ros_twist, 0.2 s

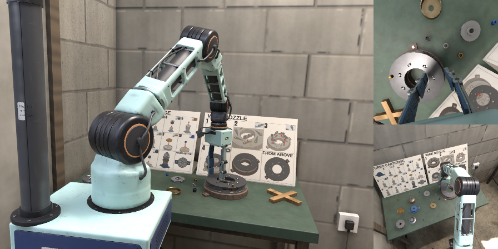R 565 -197 57, 0 -1 -100, 70 72 -1, 52. Base. Camera -580 -229 452, 98 14 -17, 14 -99 4

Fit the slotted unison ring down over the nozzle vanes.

twist: {linear: {x: -0.001, y: 0.000, z: 0.017}, angular: {x: 0.00, y: 0.00, z: 0.00}}
gripper: {position: 0.059}
cmd_vel: {linear: {x: 0.000, y: 0.000}, angular: {z: 0.00}}
